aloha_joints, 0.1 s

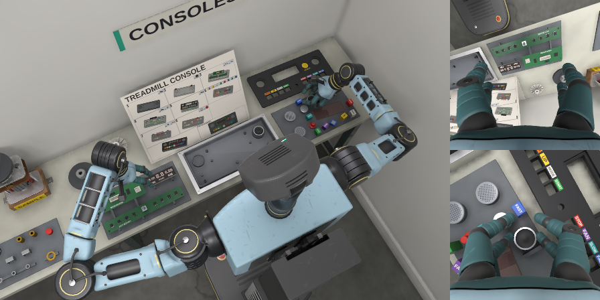R joints -1 61 -3 84 92 -71 19, 453 -422 36, 26 46 -85, 87 -49 0, 28, tips 19 -22 130, 19 22 130, -19 26 131, -19 -26 131. L joints 83 85 -67 128 -81 102 118, 354 321 257, 0 0 -100, 27 96 0, 112, tips 19 66 131, 19 -66 131, -19 -66 131, -19 66 131. Torso joints 675. Base. Camera -118 229 1435, 34 -17 -92, -45 -89 0
[1.442, 1.487, -1.172, 2.237, -1.408, 1.788, 2.066, 1.00, 0.019, 0.066, 0.131, 0.019, -0.066, 0.131, -0.019, -0.066, 0.131, -0.019, 0.066, 0.131, -0.014, 1.072, -0.049, 1.462, 1.607, -1.247, 0.324, 0.25, 0.019, -0.022, 0.130, 0.019, 0.022, 0.130, -0.019, 0.026, 0.131, -0.019, -0.026, 0.131, 0.675, 0.000, 0.000, 0.000]

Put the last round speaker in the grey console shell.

[1.442, 1.488, -1.172, 2.238, -1.408, 1.788, 2.065, 1.00, 0.019, 0.066, 0.131, 0.019, -0.066, 0.131, -0.019, -0.066, 0.131, -0.019, 0.066, 0.131, -0.030, 1.097, -0.022, 1.493, 1.623, -1.262, 0.350, 0.23, 0.019, -0.025, 0.131, 0.019, 0.025, 0.131, -0.019, 0.025, 0.131, -0.019, -0.025, 0.131, 0.675, 0.000, 0.000, 0.000]
